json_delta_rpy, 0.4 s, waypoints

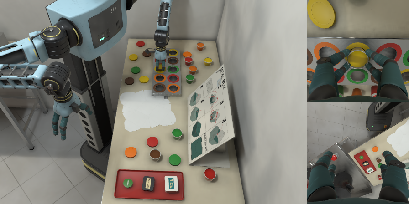R 269 -392 373, 0 0 -100, 0 100 0, 112, tips 19 -66 131, 19 66 131, -19 66 131, -19 -66 131. L 177 335 43, 0 0 -100, -52 85 0, 34, tips 19 24 130, 19 -26 131, -19 -25 131, -19 25 131. Base. Camera 809 -693 1134, -36 54 -76, 83 56 0

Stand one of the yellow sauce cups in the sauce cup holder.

{"right": {"position": {"x": -0.4, "y": -0.3, "z": -0.1}}, "left": {"position": {"x": -0.4, "y": -0.3, "z": -3.6}, "rotation": {"roll": 0.0, "pitch": -0.1, "yaw": 0.0}, "grip": 0.17, "thumb": {"thumb_x": -0.1, "thumb_y": -4.4, "thumb_z": -1.1}, "index": {"index_x": 0.0, "index_y": 7.8, "index_z": -2.0}, "middle": {"middle_x": 0.0, "middle_y": 7.7, "middle_z": -2.0}, "ring": {"ring_x": 0.0, "ring_y": -7.1, "ring_z": -1.6}}, "base": {"forward": -0.1, "left": 0.0, "turn_left": 0.0}}
